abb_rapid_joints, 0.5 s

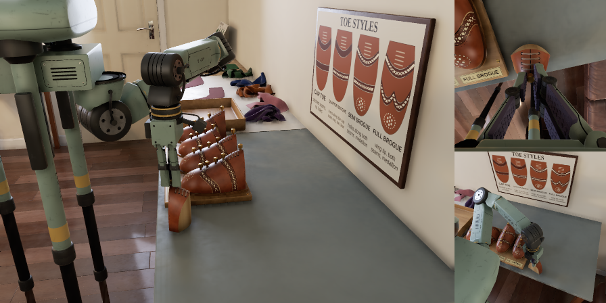R joints -28 109 63 142 58 90 -105, 390 -198 919, 0 0 -100, -24 -97 0, 10. Torso joints 594. Base. Camera 405 -995 1312, 13 91 -39, 99 -15 -1
MoveAbsJ [-28.5,109.2,63.1,142.4,57.5,90.2,-104.6], vmax, fine, tool0;
g_MoveTo 10.2;
Set_torso [593.8];
Set_base [0.0,0.0,0.0];

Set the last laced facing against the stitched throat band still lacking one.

MoveAbsJ [-32.2,106.1,52.4,138.3,51.0,100.5,-89.8], vmax, fine, tool0;
g_MoveTo 0.0;
Set_base [0.0,-0.2,0.0];
